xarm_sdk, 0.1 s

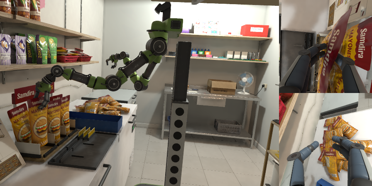R 589 -523 1354, 49 -61 -63, -87 -26 -42, 34, tips 0 -26 146, 12 25 146, -12 25 146. L 728 539 1144, -1 37 -93, 100 0 -1, 0, tips 0 8 146, 12 -5 148, -12 -6 147. Base. Camera 11 1724 1477, 11 -98 -17, -99 -12 6
right.set_servo_cartesian([588.9, -523.2, 1354.1, -146.0, -40.6, -97.2])
right.set_gripper_position(232)
right.move_thumb(0.0, -26.3, 145.7)
right.move_index(11.5, 25.1, 146.2)
right.move_middle(-11.5, 25.4, 146.4)
left.set_servo_cartesian([728.2, 539.2, 1144.2, -179.1, -21.6, 89.9])
left.set_gripper_position(0)
left.move_thumb(0.0, 7.9, 146.1)
left.move_index(11.5, -5.2, 147.6)
left.move_middle(-11.5, -5.7, 147.4)
base.move(0.0, 0.0, 0.0)

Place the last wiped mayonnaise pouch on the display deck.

right.set_servo_cartesian([588.1, -523.9, 1354.2, -146.0, -40.5, -97.3])
right.set_gripper_position(231)
right.move_thumb(0.0, -27.1, 145.0)
right.move_index(11.5, 24.9, 146.2)
right.move_middle(-11.5, 25.8, 146.3)
left.set_servo_cartesian([728.7, 537.6, 1131.5, -179.6, -21.6, 90.0])
left.move_thumb(0.0, -14.1, 133.6)
left.move_index(11.5, 13.6, 138.5)
left.move_middle(-11.5, 10.6, 139.0)
base.move(0.0, -0.1, 0.0)
